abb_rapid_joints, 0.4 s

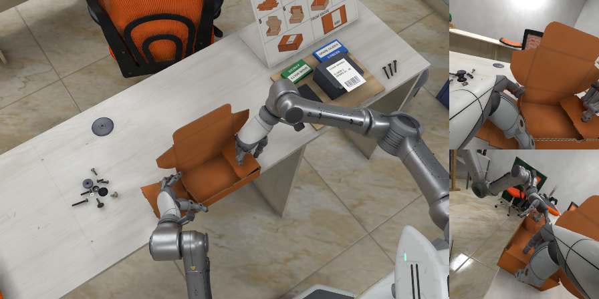R joints 58 34 -43 95 93 -74 -30, 626 -11 59, -9 10 -99, -2 99 10, 21, tips 15 28 134, 17 84 135, 7 47 80, -11 43 72. L joints 15 22 -3 124 39 -75 56, 623 197 64, 17 -75 -64, -98 -21 -2, 104, tips 8 17 130, 28 -112 135, 7 -113 135, -11 -43 71. Torso joints 574. Base. Camera 120 372 1302, 41 -24 -88, -52 -86 -1
T_ROB_R: MoveAbsJ [58.4,34.1,-43.5,94.7,92.8,-74.0,-29.7], vmax, fine, tool0;
T_ROB_R: g_MoveTo 21.4;
T_ROB_R: Set_thumb [14.8,27.9,134.3];
T_ROB_R: Set_index [16.5,83.7,135.2];
T_ROB_R: Set_middle [6.9,47.3,80.0];
T_ROB_R: Set_ring [-10.8,43.4,71.7];
T_ROB_L: MoveAbsJ [15.2,21.5,-2.6,124.3,38.9,-74.7,56.1], vmax, fine, tool0;
T_ROB_L: g_MoveTo 103.7;
T_ROB_L: Set_thumb [7.9,17.0,129.7];
T_ROB_L: Set_index [28.5,-112.3,134.9];
T_ROB_L: Set_middle [7.0,-112.7,135.0];
T_ROB_L: Set_ring [-10.8,-43.5,71.4];
Set_torso [574.2];
Set_base [0.0,0.0,0.0];

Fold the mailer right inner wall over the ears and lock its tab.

T_ROB_R: MoveAbsJ [58.9,33.9,-44.3,94.4,92.1,-74.6,-29.3], vmax, fine, tool0;
T_ROB_R: g_MoveTo 15.7;
T_ROB_R: Set_thumb [15.5,33.1,134.3];
T_ROB_R: Set_index [15.5,83.7,135.2];
T_ROB_R: Set_middle [7.0,47.2,79.5];
T_ROB_R: Set_ring [-10.8,43.3,71.7];
T_ROB_L: MoveAbsJ [15.3,21.5,-2.6,124.1,38.9,-74.9,56.2], vmax, fine, tool0;
T_ROB_L: Set_thumb [8.4,14.4,131.2];
T_ROB_L: Set_index [27.6,-111.2,135.2];
T_ROB_L: Set_middle [7.1,-112.6,135.0];
T_ROB_L: Set_ring [-10.8,-43.4,71.4];
Set_base [0.0,-0.1,0.0];
